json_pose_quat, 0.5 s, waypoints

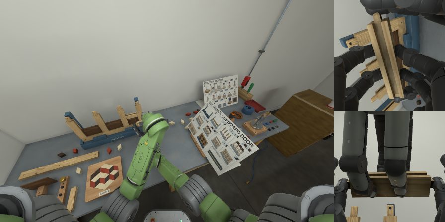R 523 111 332, 53 25 81, 43 -90 0, 126, tips 18 -74 146, 18 74 147, -18 69 149, -18 -68 150. L 537 118 330, 67 32 -67, -70 -5 -72, 16, tips 19 12 146, 18 -20 146, -18 -11 146, -18 21 146. Base. Head 0 45. Camera 114 1 833, 71 0 -71, 0 -100 0
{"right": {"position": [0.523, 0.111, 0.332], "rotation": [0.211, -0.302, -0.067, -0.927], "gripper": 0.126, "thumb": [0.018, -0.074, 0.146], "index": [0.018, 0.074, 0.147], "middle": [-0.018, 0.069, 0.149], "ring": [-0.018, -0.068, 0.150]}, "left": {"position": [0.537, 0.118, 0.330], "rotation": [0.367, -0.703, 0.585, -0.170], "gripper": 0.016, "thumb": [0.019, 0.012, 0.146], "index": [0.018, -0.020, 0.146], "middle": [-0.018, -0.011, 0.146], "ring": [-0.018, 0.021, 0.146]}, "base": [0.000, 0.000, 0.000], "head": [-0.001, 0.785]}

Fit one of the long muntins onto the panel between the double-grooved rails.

{"right": {"position": [0.508, 0.100, 0.317], "rotation": [0.215, -0.289, -0.047, -0.932], "index": [0.018, 0.073, 0.147], "middle": [-0.018, 0.049, 0.153], "ring": [-0.018, -0.050, 0.152]}, "left": {"position": [0.549, 0.123, 0.350], "rotation": [0.366, -0.701, 0.589, -0.167], "gripper": 0.001, "thumb": [0.018, -0.013, 0.132], "index": [0.018, 0.016, 0.127], "middle": [-0.018, 0.025, 0.123], "ring": [-0.018, -0.014, 0.128]}}
